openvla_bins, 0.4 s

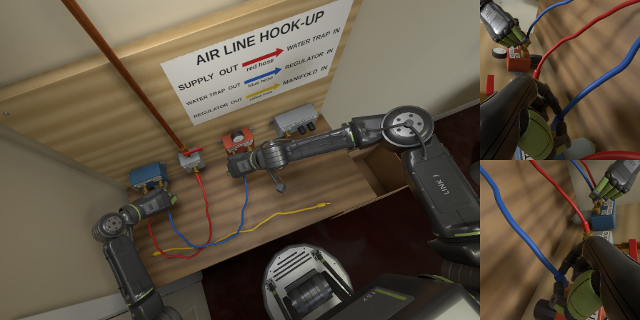R -2 21 789, -6 -12 99, -91 41 0, 3, tips 17 34 106, 18 59 108, 6 45 62, -10 43 56, -22 42 51. L -269 135 769, -14 -13 98, -94 32 -9, 3, tips 17 -33 107, 19 -58 108, 6 -46 63, -10 -43 56, -22 -42 51. Base. Camera 854, -11 -40 -91

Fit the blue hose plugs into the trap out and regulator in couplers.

127 126 129 128 128 128 0 129 131 127 129 125 125 128 128 128 128 128 128 128 128 128 127 126 129 128 128 128 0 128 128 128 128 128 128 128 128 128 128 128 128 128 128 128 128 128 128
